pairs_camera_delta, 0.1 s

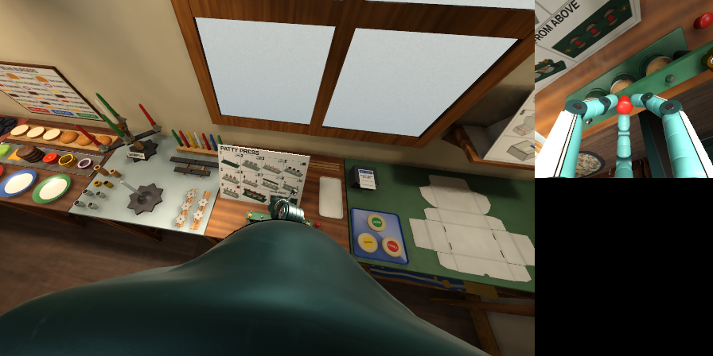R 51 180 796, 0 51 86, 34 81 -48, 24, tips 0 -19 152, 18 10 152, -19 11 152. Base. Camera 887, 0 -51 -86

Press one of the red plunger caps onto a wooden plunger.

position x=+0 y=+0 z=+0 grip=+11 thumb thumb_x=+0 thumb_y=-6 thumb_z=+0 index index_x=+5 index_y=+3 index_z=+0 middle middle_x=-5 middle_y=+3 middle_z=+0 | base forward=+0 left=+0 turn_left=+0.0
